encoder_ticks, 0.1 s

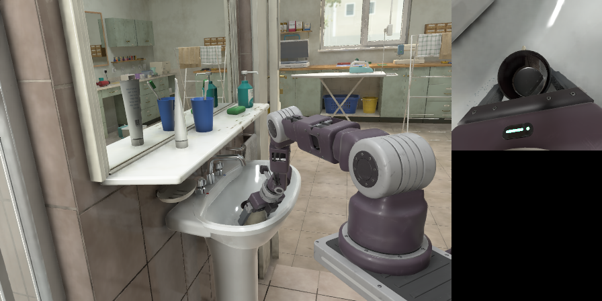R joints 9 87 -11 70 -55 -22 -133, 735 -133 715, 58 6 -81, 10 -100 0, 97. Camera -204 401 1294, 87 -40 -29, -44 -90 -5
2150,3039,1920,2839,1422,1797,538,97

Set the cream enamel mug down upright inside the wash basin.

2150,3041,1920,2837,1423,1796,537,106
